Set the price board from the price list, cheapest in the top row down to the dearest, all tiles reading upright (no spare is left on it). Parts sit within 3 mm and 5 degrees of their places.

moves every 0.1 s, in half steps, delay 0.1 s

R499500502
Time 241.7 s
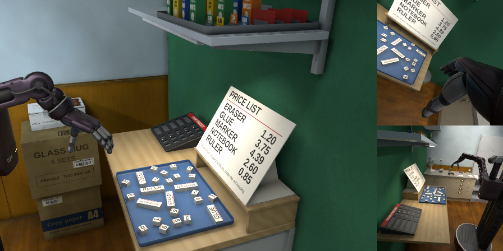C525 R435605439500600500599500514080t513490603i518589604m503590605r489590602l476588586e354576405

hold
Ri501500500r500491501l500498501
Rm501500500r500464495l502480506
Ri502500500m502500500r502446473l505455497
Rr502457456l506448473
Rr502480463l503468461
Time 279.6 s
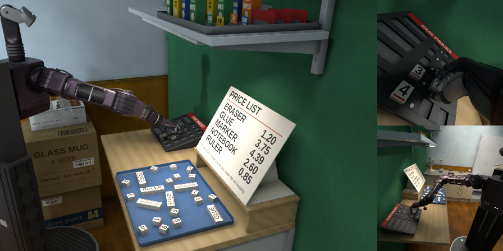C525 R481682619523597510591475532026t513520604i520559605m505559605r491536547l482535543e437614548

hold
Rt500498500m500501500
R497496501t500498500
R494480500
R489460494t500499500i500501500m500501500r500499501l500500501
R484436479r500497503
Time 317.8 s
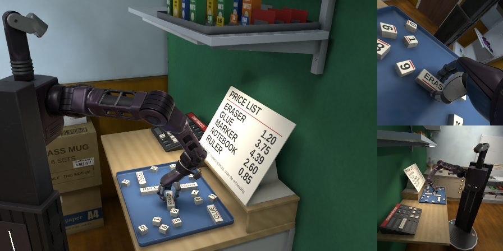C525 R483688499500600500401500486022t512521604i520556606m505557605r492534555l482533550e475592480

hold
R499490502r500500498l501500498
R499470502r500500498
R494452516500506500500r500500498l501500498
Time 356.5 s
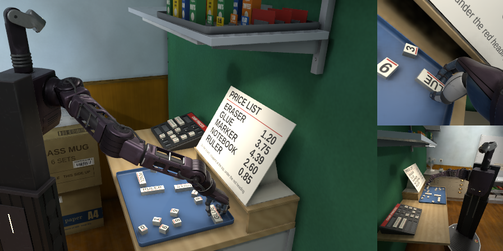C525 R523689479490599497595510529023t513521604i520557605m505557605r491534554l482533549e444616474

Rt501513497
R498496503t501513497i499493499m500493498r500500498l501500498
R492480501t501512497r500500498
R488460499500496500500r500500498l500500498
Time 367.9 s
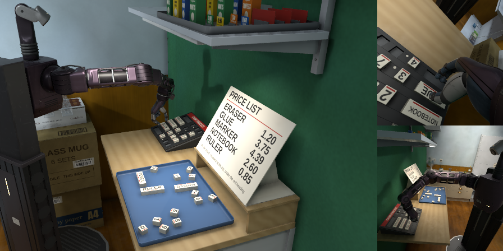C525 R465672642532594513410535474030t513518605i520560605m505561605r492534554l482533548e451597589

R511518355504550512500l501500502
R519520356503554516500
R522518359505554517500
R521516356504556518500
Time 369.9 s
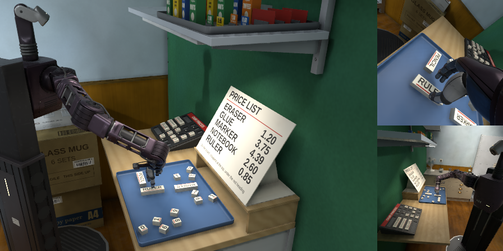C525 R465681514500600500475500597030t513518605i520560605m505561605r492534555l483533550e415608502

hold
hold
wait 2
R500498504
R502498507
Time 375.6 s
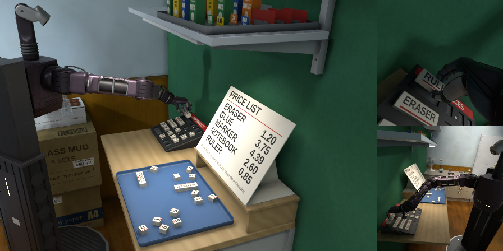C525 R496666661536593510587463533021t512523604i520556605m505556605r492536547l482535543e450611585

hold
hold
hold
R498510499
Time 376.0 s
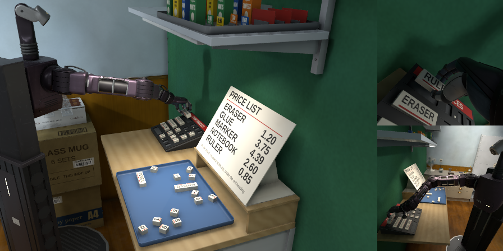C525 R496666661536593510587463533021t512523604i520556605m505556605r492536547l482535543e450611585

R500522500500498500500
R500524500
R501518503
R502512501
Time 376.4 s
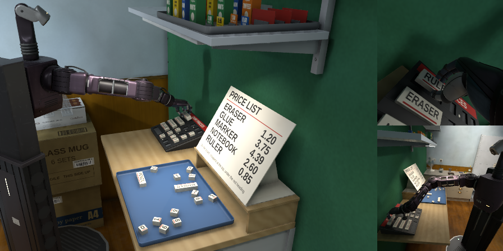C525 R497670661536593510587463534021t512523604i520556605m505556605r492536547l482535543e450613585

R499512502
R497508503503500499500
R495504507504498500500
R496500505506498502500
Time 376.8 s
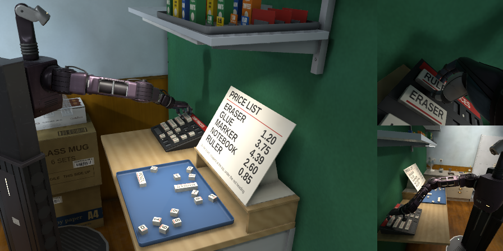C525 R497672662536593511586462533021t512523604i520556605m505556605r492536547l482535543e449615586

R496500499508498503500e504492495
R496500494505498504500e505492493
R496500494500498504500
R499502497494500515500
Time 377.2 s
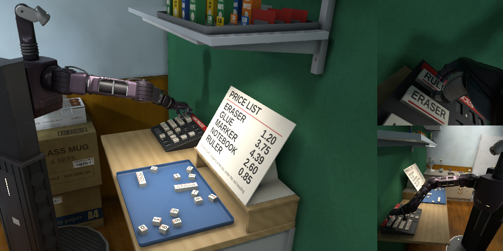C525 R497673662534593515587463533021t512523604i520557605m505557605r492536547l482535543e450614586

R504502500489500524500
R504502501491500520500
R502502501
R498502499499500502500
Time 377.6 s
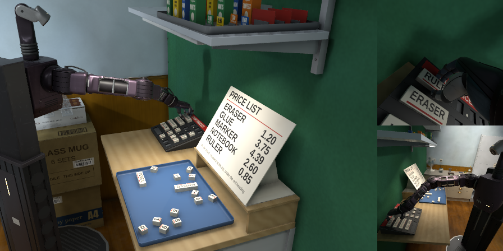C525 R497674662522597510590476535021t512523604i520557605m505557605r492536547l482535543e450612588

hold
hold
Rt500509498i500494499m500493498
Rt500503500i500498500m500498500
Rt500499500i500501500m500501500
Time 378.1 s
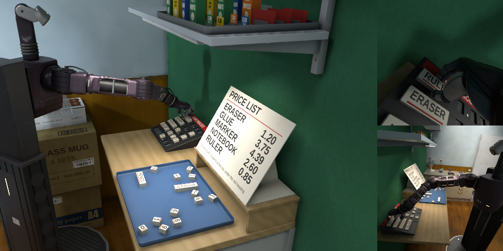C525 R497674662522597510591476535021t512523604i520557605m505557605r492536547l482535543e450612588

Rt500497500i500503500m500503500
Ri500503500m500503500
Rt500498500
Rt500498500m500501500r500500501l500500501
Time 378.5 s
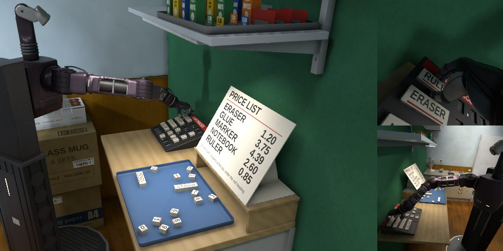C525 R497674662522597510591476535027t512521604i520560606m505560606r492536547l482535543e450612588

Rt500498500r500498503l500499503
R498494499r500498506
R494478498
R488458491l500500501
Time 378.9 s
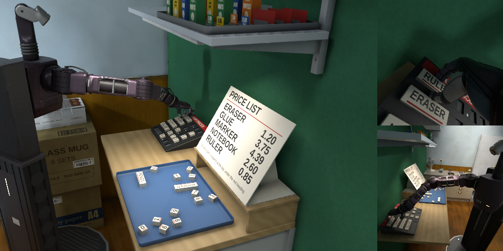C525 R497674662522597510591476535030t512519604i520561606m505561606r492534551l482534545e450612588

R482440468499504502500r500500502l500500501
R478432439499508504500l500500501
R479440401498510506500r500500502l500500501
R482456370497512508500l500500501
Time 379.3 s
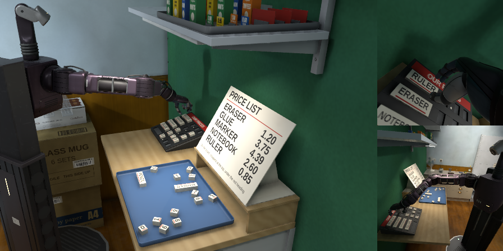C525 R494662654521597509592477532030t512518604i520561606m505561606r492534554l481534547e452607580

R488470353497516508500l500500501
R490478347497518508500l500500501
R493486346497518509500l501500501
R496490347497518509500l501499502
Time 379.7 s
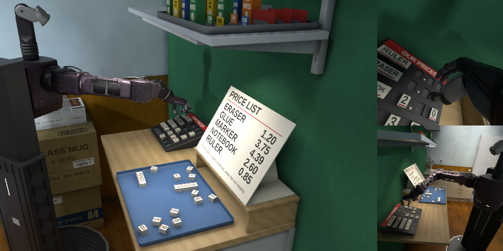C525 R492657625518598506596482523030t512518604i520561606m505561606r492534555l481534548e452603555

R498490348497518509500l501499502
R499492346497518508500
R501494347497518508500
R502496345497520508500e433490399
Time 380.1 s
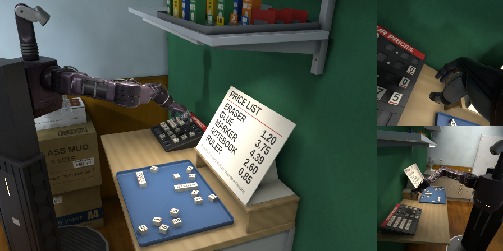C525 R492655591512599502599488510030t512518604i520561606m505561606r492534555l482533550e441597526

R500498349497520508500e428496407
R499502351499520508500e425496419
R498504350499520508500e427486433
R498508350497520508500e427488439
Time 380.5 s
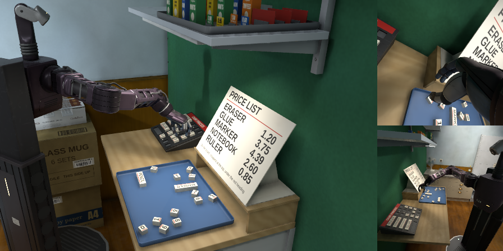C525 R492655561507600500600493496030t512518604i520561606m505561606r492534555l482533550e426596509

R498512348498518506500
R497518352500518506500
R495526351500518506500
R492530352500518506500
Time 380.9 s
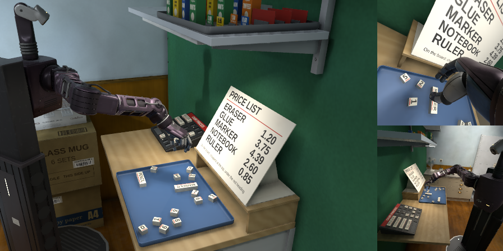C525 R491658535503600499599497485030t512518604i520561606m505561606r492534555l482533550e416594502

R491536356500516504500e464498482
R489542357499514502500e473510486
R489548362499512502500e486514493
R488554365499510502500e499522497
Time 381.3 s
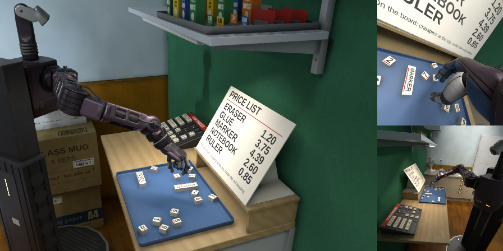C525 R489667502500600500597500474030t512518604i520561606m505561606r492534555l482533550e407593497

R490558383e506536500
R491554407
R494548440
R497540467
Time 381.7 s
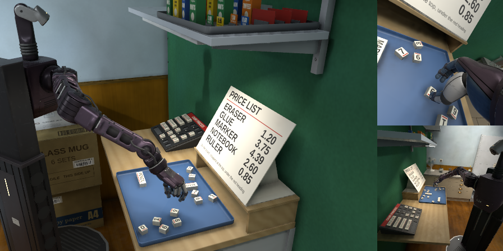C525 R487678484499600500596501472030t512518604i520561606m505561606r492534555l482533550e407599497

R498524489
hold
R499500504500502500500
hold
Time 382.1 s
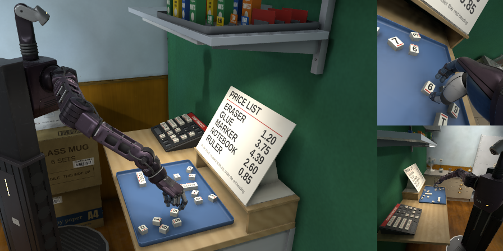C525 R487682480499600500596501472030t512518604i520561606m505561606r492534555l482533550e408604498

hold
R498512506
R498524506
R499528504
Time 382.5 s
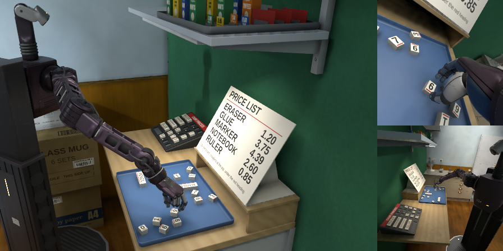C525 R487684481499600500596501471030t512518604i520561606m505561606r492534555l482533550e408605498

R499524504t500505500i500494500m500494500
R499516504
R499508504i500493500m500494500
Rt500501499i500498499m500499499
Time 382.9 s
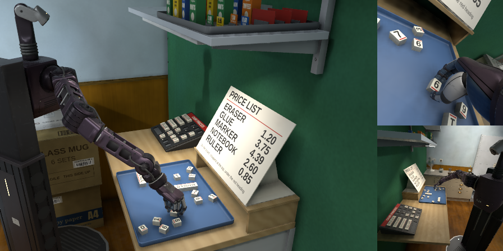C525 R487688481499600500596501471023t512521605i520556606m505557606r492534555l482533550e409609499

Rt501507499i499496499m500497499
Rt501512497i499494498m500495498r500500497l500500498
Rt501514497i499493498m500494498
Rl501500498
R499490504t501514496i499492498m500493497r500500498l501501498
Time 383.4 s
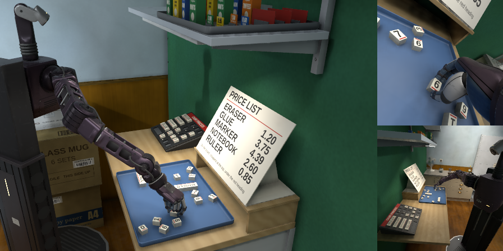C525 R487688481499600500596501471021t512522604i520556605m505556605r492534553l482533548e409609499

R499472504r500500498
R497450514m499493498r500500498l500500498
R492430533
R488432568i499493498r500500498l500500498
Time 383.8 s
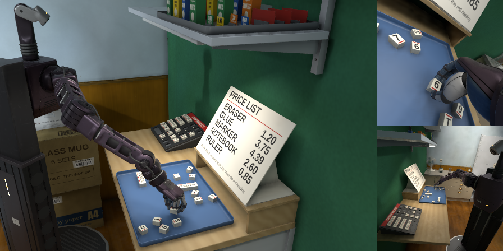C525 R487684481499600500596501471021t512522604i520556605m506556605r492534551l483534546e408605498

R487448606e482460491
R490466633
R498474640501500498500r500501498l500501499
R503480644
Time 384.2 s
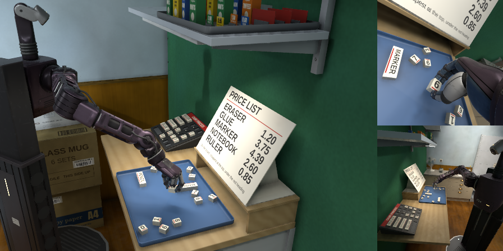C525 R485673499499600500596501471021t512522604i520556605m505556605r492534549l482534544e405595496

R506484645
R506486645
R507486643e562520534
R510486642e571518543
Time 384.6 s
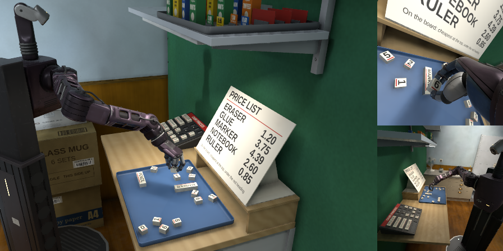C525 R486669526500600500596500471021t512522604i520556605m505556605r492535548l482535544e411598499

R510486642500498500500e580512555
R509486644498490499500e583504565
R506488645494478498500e579502569
R504488644491464497500e573500574
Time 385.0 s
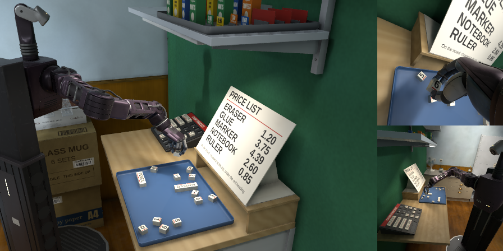C525 R489667557500600499597499475021t512522604i520556605m505556605r492535548l482535544e430601513

R502488646489454494500e567500578
R498490644488448491500e560500580
R496492644489446490500
R493494642489448490500
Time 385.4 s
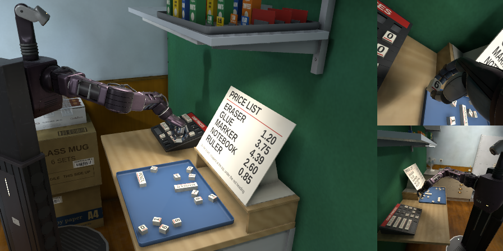C525 R489665582505600493600495502021t512522604i520556605m505556605r492535548l482535544e440600524

R489496641493454491500
R488506630495466492500
R495518613498482495500
R499530583
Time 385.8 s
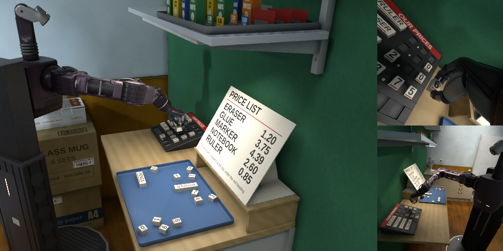C525 R488665612515598489593490534021t512522604i520556605m505556605r492535548l482535544e451601548

R501534549
R501528520e506502530
R500514504
hold
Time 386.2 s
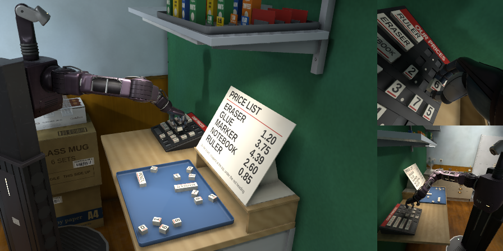C525 R489671621515598489593490535021t512522604i520556605m505556605r492535548l482535544e452602556

hold
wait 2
R499508502501502498500
R500520504499504497500
R500524506499504497500
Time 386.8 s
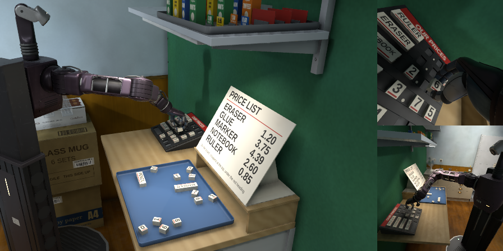C525 R489672621516598490593489534021t512522604i520556605m505556605r492535548l482535544e452603557

R500520504
R502514501
R502512501
R502506505503500499500
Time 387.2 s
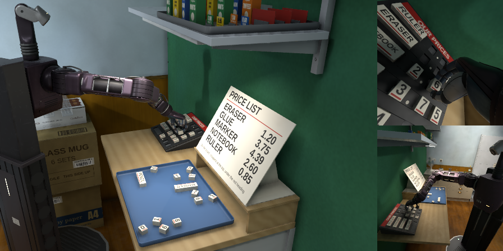C525 R490676622516598489594488533021t512522604i520556605m505556605r492535548l482535544e453604559

R502502507510498497500
R500502500522496491500
R496506492533494486500
R495508492525494490500
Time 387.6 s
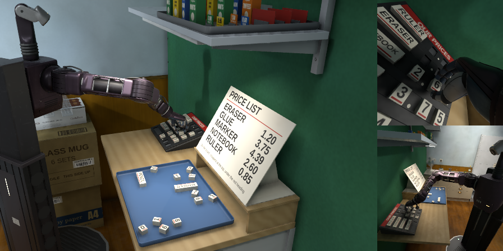C525 R491677623519598496593484533021t512522604i520556605m505556605r492535548l482535544e452605558

R496508494512498496500
hold
hold
hold
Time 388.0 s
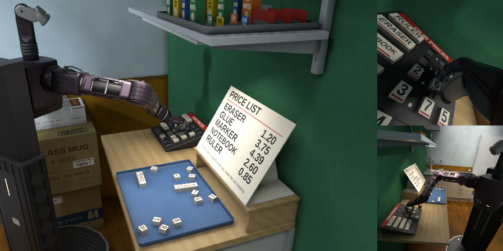C525 R491679622523597507591476532021t512522604i520556605m505556606r492535548l482535544e452606554

hold
Rt501507499i499496499m500496499
Rt500499500i500499500m500499500
Rt500498500i500502500m500502500
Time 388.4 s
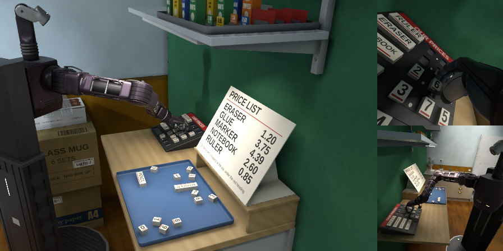C525 R491679622523597507591476532022t512522604i520556605m505557606r492535548l482535544e452606554

Rt500496500i500504500m500504500
hold
Rt500498500
Rt501499500i500501500r500498502l500499503
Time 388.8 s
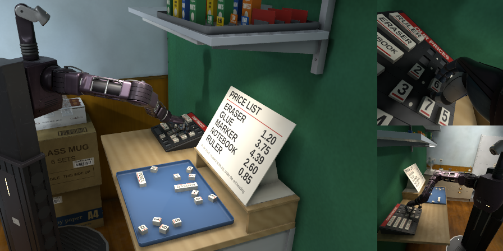C525 R490679622523597507591476532029t511519604i520560606m505560606r492535548l482535544e452606554

hold
R496488499r500499502
R492470497r500500501
R488448485499500504500r500500502l500500501
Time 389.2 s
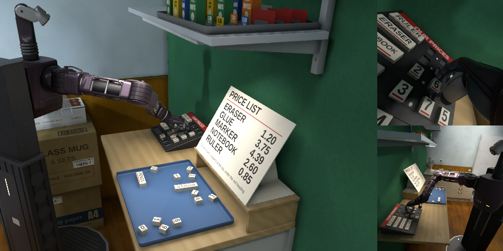C525 R490678622523597507591476532030t512518604i520561606m505561606r492533550l482534546e452606553

R486432467494498511500m500500499l501499502
R492428435490496516500t500503500i500498500m500497499r500500505l501499503
R499438399487496519500t501507499i499495499m500495498r500501503l501500501
R504456374488496521500t500502500i500498500m500499500r500501503l500500502
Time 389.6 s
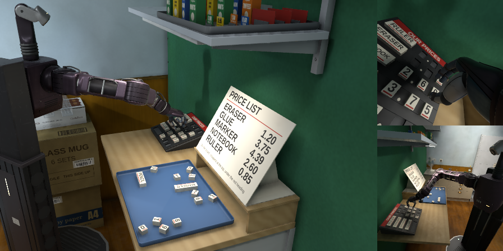C525 R488667615517598504592482534029t512518604i520560606m505560605r492533552l482533548e449602543

R506472362489494524500t500499500
R506490357490494522500e432500400
R505506359491494518500i500501500
R502520360495496513500
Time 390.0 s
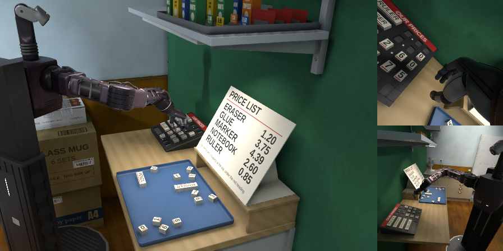C525 R489661585501600496592500538026t513520604i520558605m505559605r492534555l482533550e435600518

R500530361499498508500
R497540364501498503500e433496444
R496550366503498499500e439500452
R494558378504500495500e449504464
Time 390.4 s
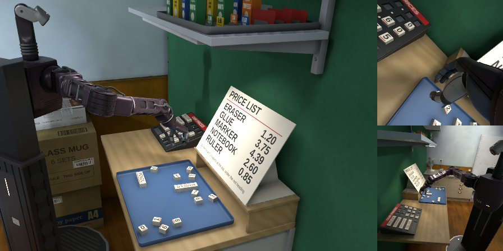C525 R489667558496600496591505541027t513520604i520559605m505559605r492534555l482533550e422599506

R492560399504500495500e464504476
R493554427504500495500e484506490
R497546456e498510499
R498532482
